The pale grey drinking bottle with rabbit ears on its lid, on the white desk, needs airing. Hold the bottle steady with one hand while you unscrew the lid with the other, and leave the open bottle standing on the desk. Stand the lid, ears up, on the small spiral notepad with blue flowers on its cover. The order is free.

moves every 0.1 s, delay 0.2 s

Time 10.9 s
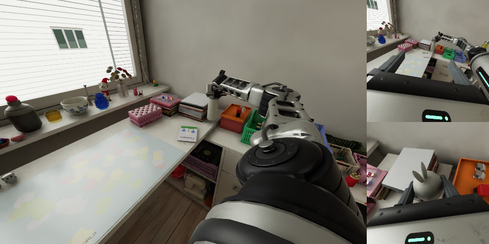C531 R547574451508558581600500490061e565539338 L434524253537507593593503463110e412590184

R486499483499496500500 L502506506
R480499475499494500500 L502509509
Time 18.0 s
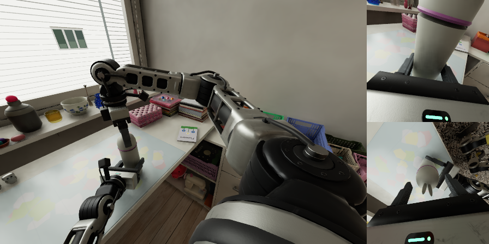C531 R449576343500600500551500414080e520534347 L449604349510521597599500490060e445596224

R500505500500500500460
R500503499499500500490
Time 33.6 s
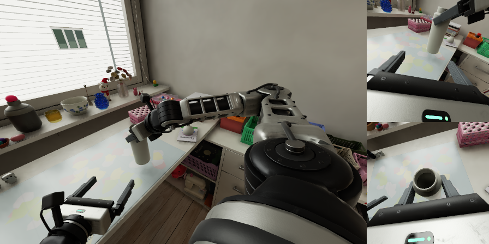C531 R458575357437563546559501581061e566537337 L446591315510521597600500490110e445607195

R538482540500511499500
R538483540499512499500
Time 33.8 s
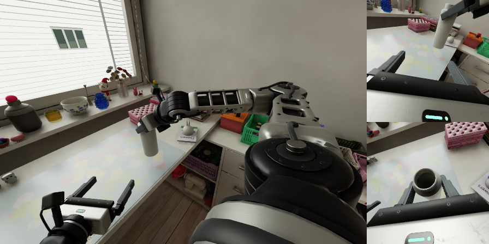C531 R466571365442564550566501576061e572535334 L446591315510521597600500490110e445607195

R537483539499512499500
R537484539499511499500
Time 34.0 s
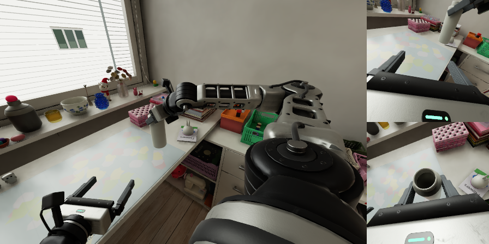C531 R476566376448565555573501568061e576534331 L446591315510521597600500490110e445607195

R538485540500511499500e509501493
R539488541500512499500
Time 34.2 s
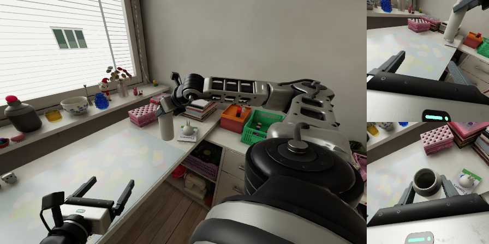C531 R482564382452566558577501563061e578533328 L446591315510521597600500490110e445607195

R539491540500512499500
R539494540500512500500
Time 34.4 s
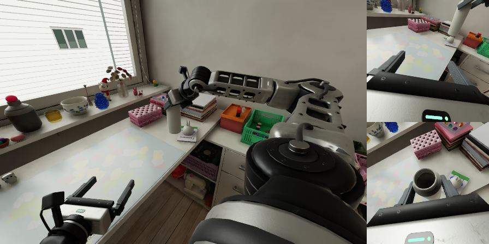C531 R493560393459566563584500555061e580534327 L446591315510521597600500490110e445607195

R540496540501512500500
R540498541501512500500
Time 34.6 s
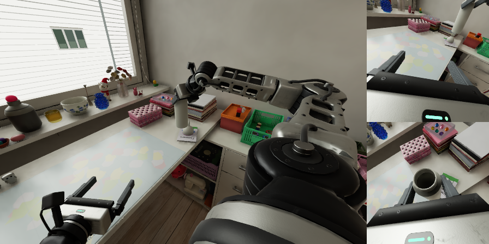C531 R499559400463567565587500549061e580533326 L446591315510521597600500490110e445607195

R540500540502512500500
R540503540502512500500
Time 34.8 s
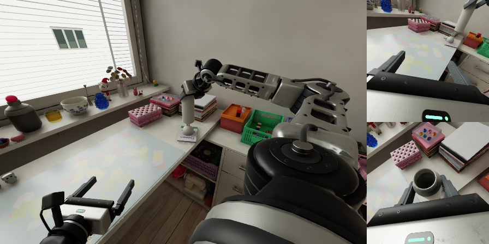C531 R508559408469566568591500541061e580533326 L446591315510521597600500490110e445607195

R539508540501512500500
R537513540501512500500
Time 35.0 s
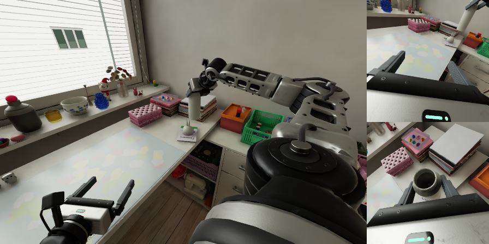C531 R519559419477565572595500531061e580533327 L446591315510521597600500490110e445607195

R534520538502511500500
R532525536503511500500
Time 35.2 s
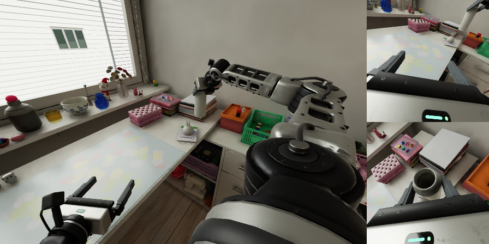C531 R527562428483565574597500522061e578533329 L446591315510521597600500490110e445607195

R529530534502510500500
R525532532502509500500
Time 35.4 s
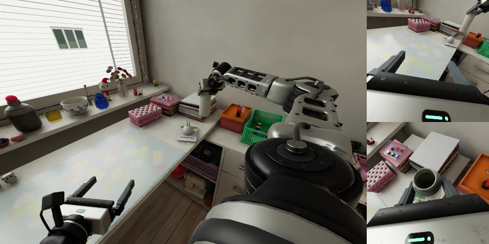C531 R533566434487564576599500517061e575534331 L446591315510521597600500490110e445607195

R520531526502507500500
R515528520502505500500
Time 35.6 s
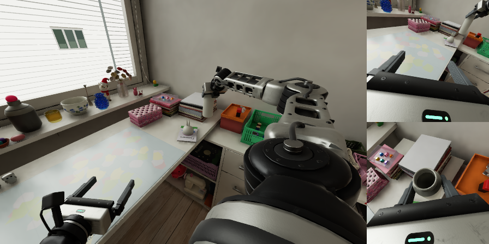C531 R539572441493563577600500509061e571535334 L446591315510521597600500490110e445607195

R509525512501503500500
R503522505500502500500
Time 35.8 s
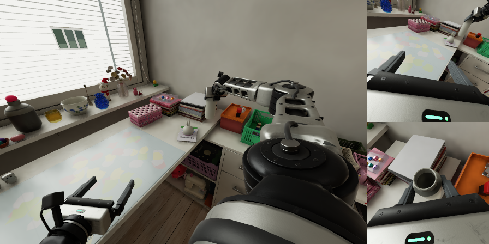C531 R543579447497562579600500505061e568537336 L446591315510521597600500490110e445607195

R500516501
R499511499500500500523
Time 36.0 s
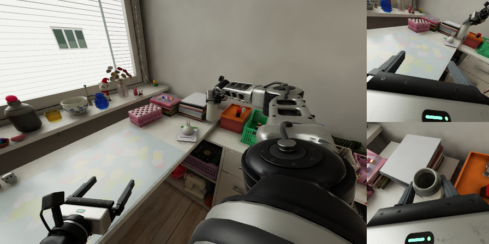C531 R545584449498561579600500503061e566538337 L446591315510521597600500490110e445607195

R499506499
hold
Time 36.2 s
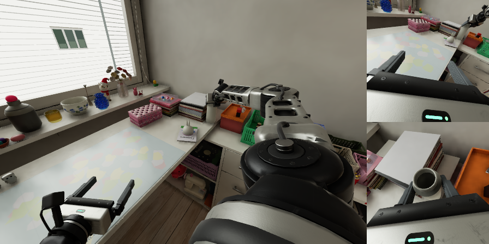C531 R545587449499561579600500502061e565539338 L446591315510521597600500490110e445607195

hold
R500500500
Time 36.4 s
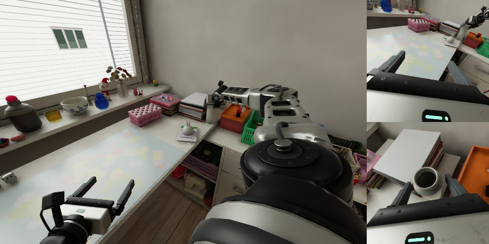C531 R545588449498561579600500502084e565539338 L446591315510521597600500490110e445607195

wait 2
R500498497
R500494493
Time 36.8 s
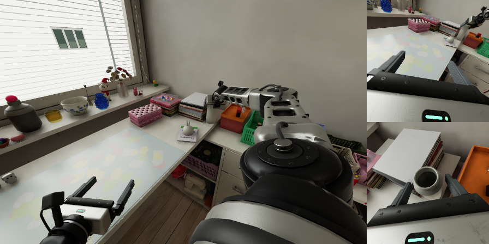C531 R545588449498561579600500502084e565539338 L446591315510521597600500490110e445607195

R501488486
R500484480500500500505
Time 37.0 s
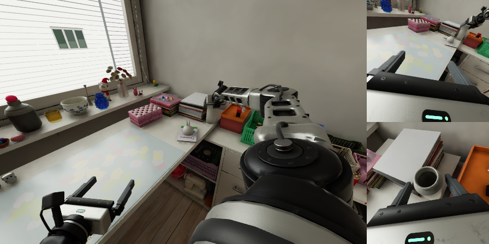C531 R545587447498561579600500502084e567538337 L446591315510521597600500490110e445607195

R501480474
R501476469500500500511
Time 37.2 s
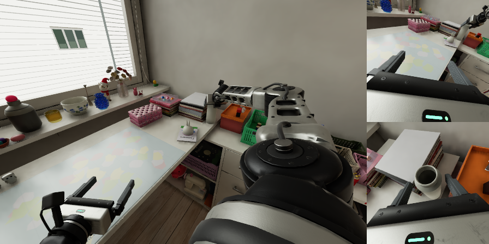C531 R545585445498561579600500502084e571536334 L446591315510521597600500490110e445607195

R501474466
R501474466499500500507
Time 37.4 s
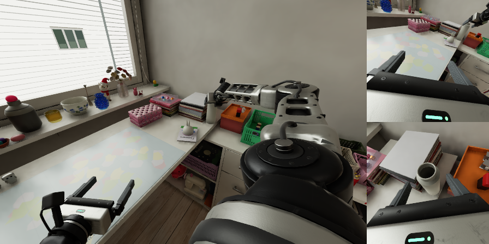C531 R545580439499561579600500502100e577533329 L446591315510521597600500490110e445607195

R501477470
R500481476500500500503
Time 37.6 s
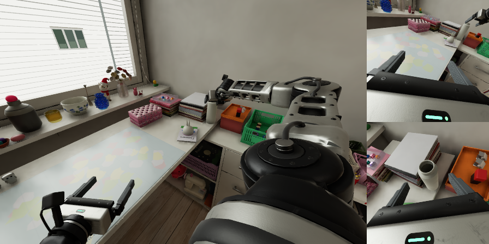C531 R545574431499561579600500502107e582530324 L446591315510521597600500490110e445607195

R500488484
R500493491
